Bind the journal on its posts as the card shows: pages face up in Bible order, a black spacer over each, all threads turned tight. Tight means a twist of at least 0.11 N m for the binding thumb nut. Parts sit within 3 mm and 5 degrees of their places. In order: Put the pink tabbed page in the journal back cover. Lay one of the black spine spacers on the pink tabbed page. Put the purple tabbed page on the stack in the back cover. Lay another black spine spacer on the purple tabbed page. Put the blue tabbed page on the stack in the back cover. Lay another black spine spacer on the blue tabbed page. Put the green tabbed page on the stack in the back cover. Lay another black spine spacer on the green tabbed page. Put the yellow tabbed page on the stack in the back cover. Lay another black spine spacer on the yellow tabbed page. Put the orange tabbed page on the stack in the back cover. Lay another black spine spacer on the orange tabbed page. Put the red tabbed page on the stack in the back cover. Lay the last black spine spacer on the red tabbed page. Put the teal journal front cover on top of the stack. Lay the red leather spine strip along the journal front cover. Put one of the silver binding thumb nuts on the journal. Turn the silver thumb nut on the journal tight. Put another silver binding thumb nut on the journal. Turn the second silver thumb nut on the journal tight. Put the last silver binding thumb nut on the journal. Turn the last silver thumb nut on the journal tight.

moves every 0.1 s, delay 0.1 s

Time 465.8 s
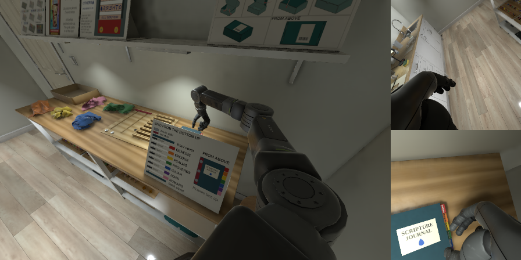C538 R502623410450586488583551520028t515525624i523569625m506568625r490540566l478539559e555566350 L382570216500600500596500471096t515512623i521394624m504394625r487393622l472396602e397554137 E457539

B515505503
B526508505
B535511506
B544514508
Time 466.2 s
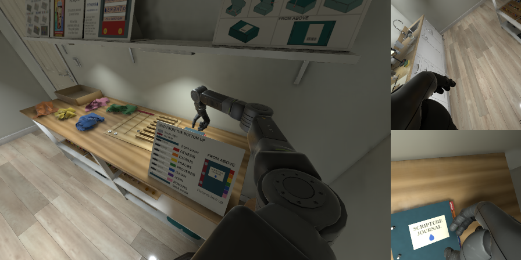C538 R501623411450586488583552520028t515525624i523569625m506568625r490540566l478539559e553567351 L381570217499600500596501471096t515512623i521394624m504394625r487393622l472396602e395554138 E457539

B551516509
B555517510
B558518511
B558518511
